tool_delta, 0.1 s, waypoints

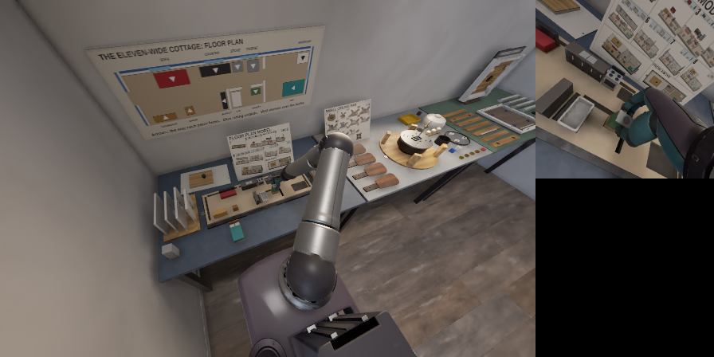R 47 883 640, -5 99 -15, -38 12 92, 18, tips 15 30 124, 23 63 125, 6 62 125, -10 42 56, -22 42 51. Base. Camera 943, 0 78 62, 100 0 0

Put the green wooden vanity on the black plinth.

R498503503500500500485t504532486i498483494m499484493r500500500l501499501 B501500500
